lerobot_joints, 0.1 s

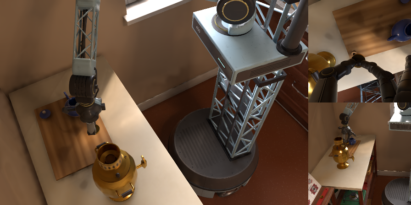R joints 34 70 53 107 96 -51 -10, 699 51 976, 6 -4 -100, -23 -97 3, 12, tips 0 -23 176, 30 125 157, 0 12 175, -30 125 157. Torso joints 759. Camera 646 802 2077, -17 -56 -81, -94 34 -4
{"j1.pos": 33.6, "j2.pos": 70.4, "j3.pos": 52.8, "j4.pos": 107.0, "j5.pos": 96.0, "j6.pos": -50.6, "j7.pos": -10.4, "grip.pos": 8, "thumb_x.pos": 0.0, "thumb_y.pos": -23.4, "thumb_z.pos": 175.9, "index_x.pos": 30.3, "index_y.pos": 124.6, "index_z.pos": 156.8, "middle_x.pos": 0.0, "middle_y.pos": 12.2, "middle_z.pos": 174.6, "ring_x.pos": -30.3, "ring_y.pos": 125.0, "ring_z.pos": 156.6, "t1.pos": 758.8}

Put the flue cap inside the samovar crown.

{"j1.pos": 32.0, "j2.pos": 67.4, "j3.pos": 55.9, "j4.pos": 108.1, "j5.pos": 99.8, "j6.pos": -53.3, "j7.pos": -12.5, "grip.pos": 0, "thumb_x.pos": 0.0, "thumb_y.pos": -21.6, "thumb_z.pos": 175.4, "index_x.pos": 30.3, "index_y.pos": 124.5, "index_z.pos": 156.9, "middle_x.pos": 0.0, "middle_y.pos": 9.0, "middle_z.pos": 173.5, "ring_x.pos": -30.3, "ring_y.pos": 124.7, "ring_z.pos": 155.9, "t1.pos": 758.8}
